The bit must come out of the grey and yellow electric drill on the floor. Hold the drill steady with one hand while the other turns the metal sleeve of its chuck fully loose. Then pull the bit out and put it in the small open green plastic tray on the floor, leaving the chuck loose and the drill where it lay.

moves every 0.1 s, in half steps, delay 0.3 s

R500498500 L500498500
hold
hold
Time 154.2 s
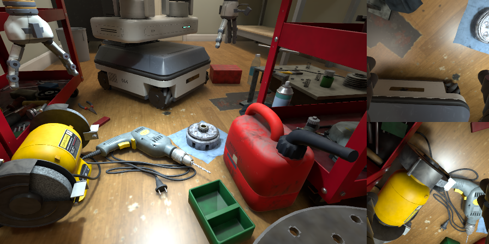C531 R408544378500600500556500583126t500425646i512574647m488574647e415482402 L547533467500600501444501417126t500575645i512426647m488426647e536473489

R501496502
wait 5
R502498499t500501500i500499500m500499500 Lt500499500i500501500m500501500
R512500497498506501500t500509500i500491500m500491500 L495502497499506502500t500491500i500509500m500509500
R525504493497516503500t500512500i500488500m500488500 L490508493497514503500t500488500i500512500m500512500
R547508488495530506500t500511499i500489499m500489499 L480518481495528506500t500489500i500511500m500511500
R568510484493542506500t500508499i500490499m500490499 L471524471494542508500t500492500i500511500m500511500
R582512482489552505500t500506500i500489500m500489500 L464530463491552511500t500494500i500511500m500511500
R591514482487558506500t500506500i500488500m500488500 L461532459487556512500t500494500i500511500m500511500
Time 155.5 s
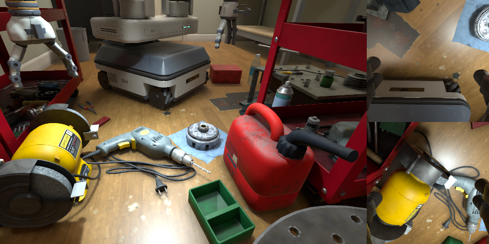C531 R411544377499600499562501578111t500435646i512563647m488563647e420483401 L545534466499600500439499421111t500565646i512436647m488436647e535474488

R591516484487562504500t500506500i500488499m500488499 L459532458485558513500t500494500i500511500m500511500
R589518484487562504500t500507500i500488494m500488494 L459532458484560511500t500493500i500511500m500511500
R586518487486562502500t500508500i500487489m500487489 L459532458482560509500t500492500i500511500m500511500
R584518488485562500500t500509499i500494493m500494493 L459532460481560508500t500492500i500511500m500511500
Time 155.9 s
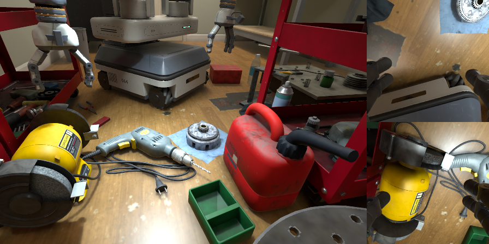C531 R427548373493600494586509551089t500444646i512550647m488550647e437486402 L538541458490599495415489448090t500557646i512449647m488449647e534480484

R580518489485562498500t500509495i500496493m500496493 L461532459479560506500t500491500i500512500m500512500
R579520491484560496500t500509491 L461532459477560507500t500491500i500512500m500512500
R575520493484558494500t500506493 L461530459476558505500t500491500i500512500m500512500
R571522494484558494500t500505493 L463530461476558505500t500489500i500513500m500513500
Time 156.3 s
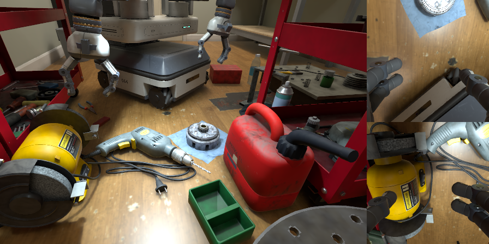C531 R444552370487599489599514510066t500454645i512536637m488536637e453490402 L529547450481598490403480488067t500547646i512463647m488463647e532486479

R567522495484558494500t500504496 L463528461474558503500t500488500i500513500m500513500
R566522497483558492500t500503501i500497499m500497499 L463528461472558504500t500487499i500506499m500506499
R563522500485558490500t500499502i500501500m500501500 L463528461469556501500t500487499i500506499m500506499
R561524501485556490500t500500499i500499500m500499500 L466528462469556501500t500487500
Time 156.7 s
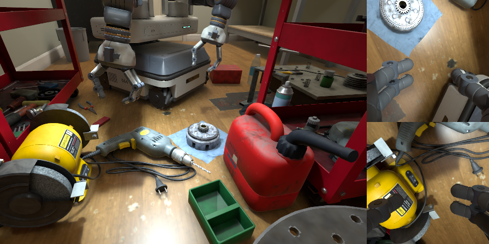C531 R459557368484597484594510468054t500463635i512534634m488534634e466495403 L522554442472595485408477531040t500535646i512477647m488477647e530493474

R559524502485556490500t500500497i500501501m500501501 L466528462468556499500t500497499i500504499m500504499
R555526503484556488500 L466526462468554499500t500488495i500512496m500512496
R551526504483556486500i500501500m500501500 L466526462466554497500t500497499i500501500m500501500
R550526506483554486500 L466526462465552496500t500488496i500506498m500506498
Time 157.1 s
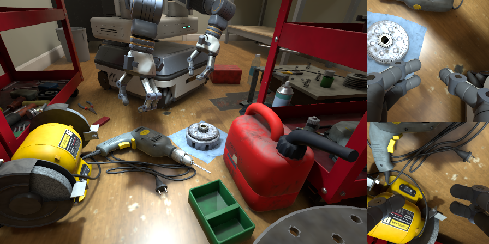C531 R472562367482596480575500434053t500464635i512534634m488534634e477500404 L514560434463590479428487568018t500520646i512485646m488485646e529501469

R548526507485552486500 L468526463463552496500t500503502i500495502m500495502
R546526507485552486500 L468524463463552494500t500499500i500501500m500501500
R544526508485552486500 L468524463461552495500t500504503i500495502m500495502
R541528511487552483500 L468524463460550493500t500502502
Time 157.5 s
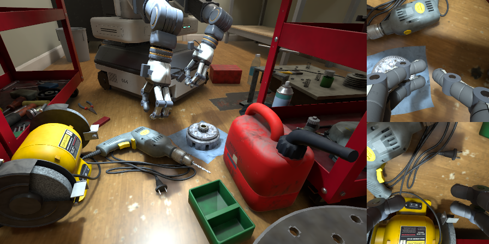C531 R482568368482595476545486412053t500464633i512534634m488534634e485505406 L507566426456586473457506590003t500511642i512491644m488491644e527508465

R539528512487552483500 L471524465460548493500
R537528512487552483500 L471524465458546491500
R534530515487550483500 L471522465457546490500
R532530516488550481500 L471522465457546488500
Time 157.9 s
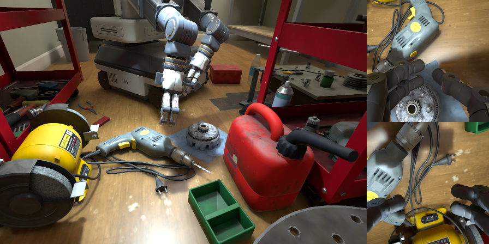C531 R491574370483595473509475404053t500464633i512535634m488535634e492510409 L501571418449580469492532594011t500515645i512486646m488486646e525516460

R530530516488550481500 L471520465457546488500
R527528515490548480500 L474520468457542490500
R523524514491542482500 L478518473462536490500
R518520513494534485500 L483514478466528491500
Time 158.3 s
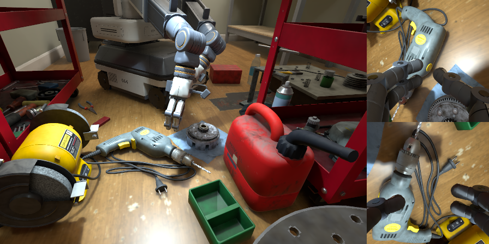C531 R497580372484594471472468410053t500464633i512535634m488535634e497516412 L495576411443574464523557579012t500515645i512486646m488486646e523523455

R511514509495524491500 L487508483477520492500
R508506506496514495500 L491504490486512496500
R503502503 L496500495493506498500
R501498502499502498500
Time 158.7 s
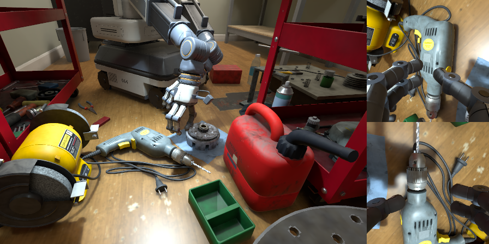C531 R502586375486594470445467423053t500464633i512535634m488535634e499520414 L490580406439568460543572555012t500515645i512486646m488486646e522529452

L500496500
hold
hold
hold
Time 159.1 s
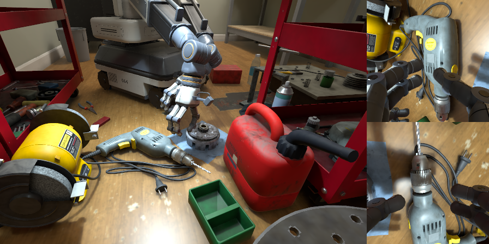C531 R503587375486594469441467426053t500464633i512535634m488535634e499520415 L489581405438567460546573550012t500515645i512486646m488486646e522530452

hold
R500494500 L500494500
hold
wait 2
R500498500
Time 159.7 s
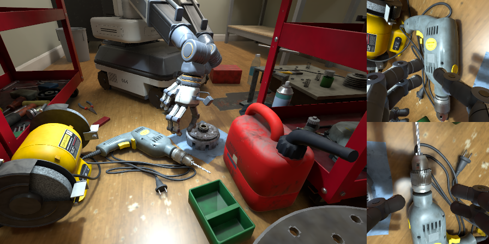C531 R502586375487594469441467426053t500464633i512535634m488535634e499520415 L489580405438567460546573550012t500515645i512486646m488486646e522529452

R500506500e500508500 L501506502e498510501
R500516500e500520500 L501516502e501520502
R501520502 L500522500
R501512502 L500512500
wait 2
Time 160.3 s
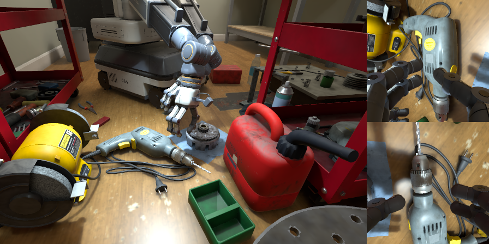C531 R502589375487594469441467426053t500464633i512535634m488535634e499523415 L489583405438567460546573550012t500515645i512486646m488486646e522532452

hold
R499506498 L493504498502500499500
R499520496 L484514496504500501500
R500540492 L471532494509498502500
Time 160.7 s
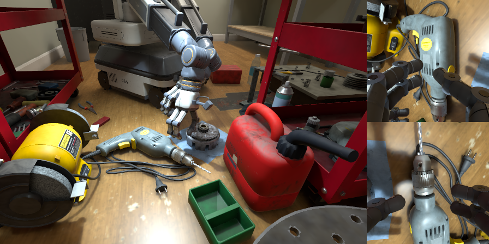C531 R503590376487594469441467426053t500464633i512535634m488535634e499524415 L489584405438567460546573550012t500515645i512486646m488486646e522533452

R499552488498500501500 L464544492513498502500
R496558487 L466550491513498502500
R494552487 L472548491509498502500
R494544487 L479542494
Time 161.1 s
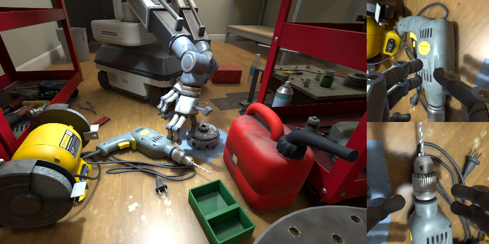C531 R502597374486594469441467426053t500464633i512535634m488535634e500530413 L485590404438569463545570555012t500515645i512486646m488486646e518537449

R496536487 L486536494
R495526491 L491526496
R498514492 L495516497500500500500
R499504496
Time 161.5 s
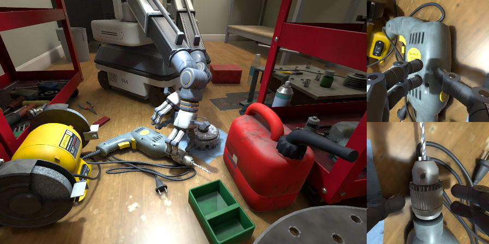C531 R501607371486594469441467426053t500464633i512535634m488535634e499539411 L480599402437570465544568558012t500515645i512486646m488486646e515545445

Lm500502500
L498504501m500504500
hold
Lm500505499
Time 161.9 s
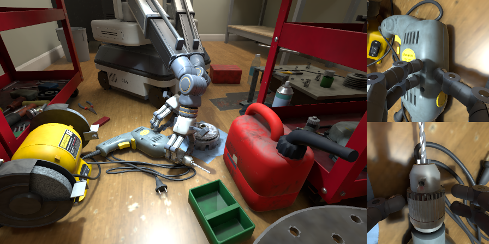C531 R501610370486594469441467426053t500464633i512535634m488535634e499541410 L480601402437570465544569558014t500516645i512486646m488482647e514547445

Rt500506496i500494497m500494497 Lm500506499
Rt500505498i500497499m500497499 Lm500507499
Rt500506498i500495499m500495499 Lm500508498
Rt500501498i500497498m500497498
Rt500504500i500496499m500496499 Lm500509498
Rt500504500i500496499m500496499 Lm500510497
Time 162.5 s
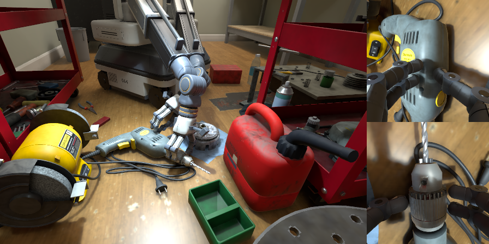C531 R501610370486594469441467426042t500470630i512530632m488530632e499541410 L480601402437569464544569557014t500516645i512486646m488482648e514547445

Rt500511497i500491497m500491497 Lm500511497
Rt500515494i500487495m500486495
R501498502502500499500 Lm500512496
R500498500510500493500t500517490i500482492m500482492 Lm500513496
R500498500520500484500t500517490
R498498499532500474500 L499504502m500514496
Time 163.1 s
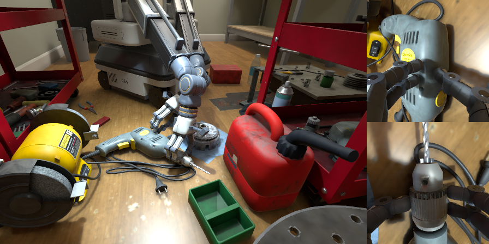C531 R501610370486594469441467426037t500474630i512528631m488528631e499541409 L479601402437569464544569557014t500516645i512486646m488482648e514547445

R498498501539500470500
R498500499542502467500 Lm500514495
R500500500542500467500 Lm500515495
R500500500542500467500t500517491i500484494m500484494
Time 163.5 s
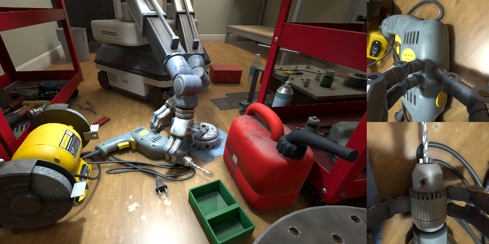C531 R501610371499599484438487422036t500474630i512527630m488527630e492539399 L479601402437569464544569557014t500516645i512486646m488483647e514547445

R500500500541500469500 Lm500515495
R500500500533500476500
R500500500520500484500 Lm500515494
R501500502510502491500 Lm500516494
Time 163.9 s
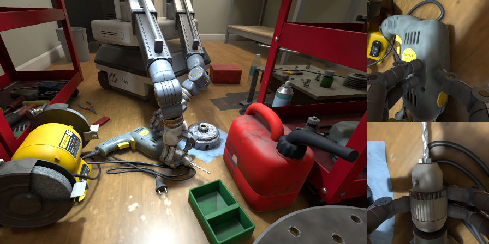C531 R501610371521597513440523424036t500474629i512527630m488527630e481541384 L479601402437569464544569557014t500516645i512486646m488484647e514547445

hold
hold
Lm500516494
Lm500517494
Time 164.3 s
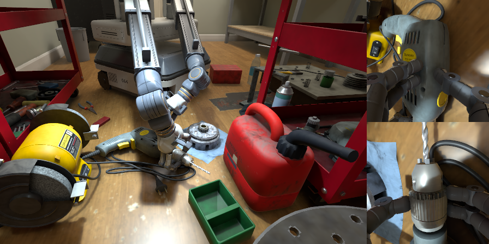C531 R502610371532592525443539428036t500474629i512527630m488527630e477543379 L479601402437569464544569557013t500516645i512486646m488484647e514547445

Rt500509496i500492498m500492498
R502500501502500499500t500500499i500499500m500499500
R502500501504500499500t500499500i500501500m500501500 Lm500517493
Rt500498500i500502500m500502500 L501506504m500517493
R501498502495500506500t500497501i500503500m500503500
R501498502487500512500t500494503i500506504m500506504 Lm500517493
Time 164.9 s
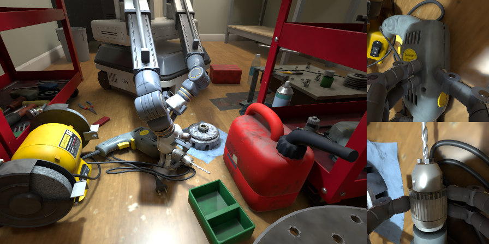C531 R502610371532591526443541428039t500472629i512528631m488529631e477544378 L479601402437569464544569557013t500516645i512486646m488484647e514547445

R501498502475500520500t500494503i500506505m500506505
R501498502464500527500i500504503 Lm500518493
R501498502460500533500i500501500m500500501
R501496502458500533500m500499499
